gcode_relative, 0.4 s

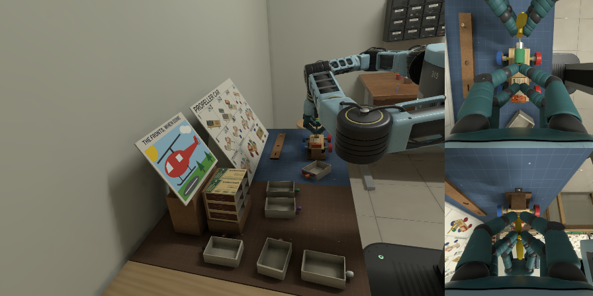R 412 -141 90, 0 70 -71, -100 0 0, 3, tips 19 -10 131, 19 9 131, -19 10 131, -19 -10 131. L 413 -47 99, 0 -42 -91, -100 0 0, 0, tips 18 6 130, 19 -7 130, -19 -5 130, -19 8 131. Base. Camera 407 847 450, 35 -84 -41, -94 -32 -14

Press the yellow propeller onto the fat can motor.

T1 G91 G1 X1.0 Y2.0 Z-1.0 A1.4 B-0.3 C0.7 S2.3
